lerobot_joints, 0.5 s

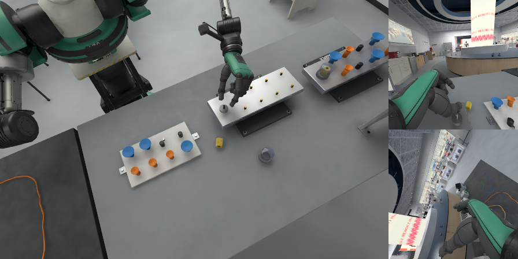R joints 79 18 13 126 -33 -106 96, 424 -485 493, 95 -30 10, -26 -91 -32, 96, tips 15 -12 123, 21 106 124, 4 106 125, -13 107 122, -28 104 102. L joints 77 87 -69 116 79 -16 44, 579 260 138, 39 -59 -71, -90 -7 -43, 23, tips 15 -20 125, 15 -73 125, 6 -44 74, -10 -40 66, -21 -39 60. Torso joints 186. Base. Camera 850 22 665, -41 17 -90, 53 85 -8
{"right_j1.pos": 79.1, "right_j2.pos": 18.3, "right_j3.pos": 13.1, "right_j4.pos": 126.1, "right_j5.pos": -32.8, "right_j6.pos": -106.5, "right_j7.pos": 95.6, "right_grip.pos": 100, "right_thumb_x.pos": 14.9, "right_thumb_y.pos": -12.0, "right_thumb_z.pos": 123.1, "right_index_x.pos": 21.1, "right_index_y.pos": 105.6, "right_index_z.pos": 124.2, "right_middle_x.pos": 3.9, "right_middle_y.pos": 106.3, "right_middle_z.pos": 125.3, "right_ring_x.pos": -12.6, "right_ring_y.pos": 106.7, "right_ring_z.pos": 121.6, "right_little_x.pos": -28.1, "right_little_y.pos": 104.4, "right_little_z.pos": 102.2, "left_j1.pos": 76.6, "left_j2.pos": 86.7, "left_j3.pos": -68.7, "left_j4.pos": 115.8, "left_j5.pos": 79.3, "left_j6.pos": -15.7, "left_j7.pos": 44.2, "left_grip.pos": 24, "left_thumb_x.pos": 14.7, "left_thumb_y.pos": -20.4, "left_thumb_z.pos": 124.5, "left_index_x.pos": 15.1, "left_index_y.pos": -73.3, "left_index_z.pos": 125.2, "left_middle_x.pos": 6.4, "left_middle_y.pos": -43.7, "left_middle_z.pos": 74.2, "left_ring_x.pos": -10.1, "left_ring_y.pos": -40.3, "left_ring_z.pos": 66.2, "left_little_x.pos": -21.4, "left_little_y.pos": -39.0, "left_little_z.pos": 59.8, "t1.pos": 185.9, "forward.pos": 0.0, "left.pos": 0.0, "turn_left.pos": 0.0}

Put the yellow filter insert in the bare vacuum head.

{"right_j1.pos": 79.1, "right_j2.pos": 18.3, "right_j3.pos": 13.1, "right_j4.pos": 126.1, "right_j5.pos": -32.8, "right_j6.pos": -106.4, "right_j7.pos": 95.6, "right_grip.pos": 100, "right_thumb_x.pos": 14.9, "right_thumb_y.pos": -12.0, "right_thumb_z.pos": 123.1, "right_index_x.pos": 21.1, "right_index_y.pos": 105.6, "right_index_z.pos": 124.2, "right_middle_x.pos": 3.9, "right_middle_y.pos": 106.3, "right_middle_z.pos": 125.3, "right_ring_x.pos": -12.6, "right_ring_y.pos": 106.7, "right_ring_z.pos": 121.6, "right_little_x.pos": -28.1, "right_little_y.pos": 104.3, "right_little_z.pos": 102.2, "left_j1.pos": 71.1, "left_j2.pos": 77.9, "left_j3.pos": -60.5, "left_j4.pos": 103.6, "left_j5.pos": 127.4, "left_j6.pos": -22.4, "left_j7.pos": -24.3, "left_grip.pos": 25, "left_thumb_x.pos": 14.7, "left_thumb_y.pos": -19.9, "left_thumb_z.pos": 124.3, "left_index_x.pos": 14.4, "left_index_y.pos": -73.6, "left_index_z.pos": 125.7, "left_middle_x.pos": 6.6, "left_middle_y.pos": -43.8, "left_middle_z.pos": 74.3, "left_ring_x.pos": -10.4, "left_ring_y.pos": -40.4, "left_ring_z.pos": 65.7, "left_little_x.pos": -20.9, "left_little_y.pos": -39.0, "left_little_z.pos": 59.2, "t1.pos": 185.9, "forward.pos": 0.0, "left.pos": -0.1, "turn_left.pos": 0.0}
